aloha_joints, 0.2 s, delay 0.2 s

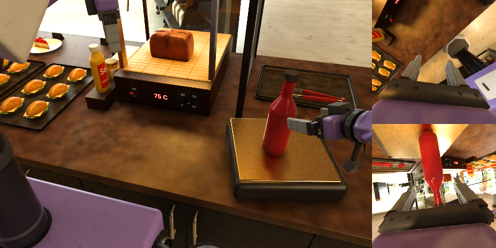R joints 90 95 101 104 112 57 126, 546 -402 278, 69 54 -49, -62 79 0, 94. L joints 129 15 79 50 2 -149 -135, 549 123 423, 0 0 -100, -81 -58 0, 62. Torso joints 774. Camera -86 -266 728, 74 22 -63, 28 -96 -1
[2.255, 0.254, 1.370, 0.879, 0.031, -2.598, -2.359, 0.66, 1.574, 1.658, 1.762, 1.814, 1.950, 0.993, 2.194, 1.00, 0.774]

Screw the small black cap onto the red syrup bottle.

done
